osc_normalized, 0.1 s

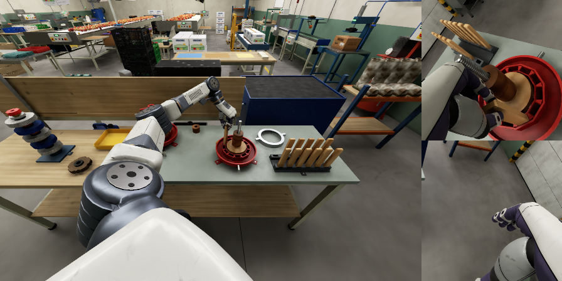R 491 -426 548, 0 0 -100, 100 0 0, 96, tips 15 -12 123, 21 106 124, 4 106 125, -13 107 122, -28 104 102. L 568 479 175, 0 -2 -100, -36 93 -2, 0, tips 15 -36 124, 16 -58 125, 7 -45 63, -10 -43 56, -22 -42 51. Head 50 43. Camera 104 63 648, 48 56 -68, 76 -65 0

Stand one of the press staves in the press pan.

[0.000, 0.000, 0.000, 0.000, 0.000, 0.000, -1.00, 0.000, 0.000, 0.000, 0.000, 0.000, 0.000, 0.000, 0.000, 0.000, 0.000, 0.000, 0.000, 0.000, 0.000, 0.000, 0.000, -0.002, -0.009, 0.000, 0.000, 0.000, 1.00, 0.000, 0.000, 0.000, 0.000, 0.000, 0.000, 0.000, 0.000, 0.000, 0.000, 0.000, 0.000, 0.000, 0.000, 0.000, 0.000, 0.000]
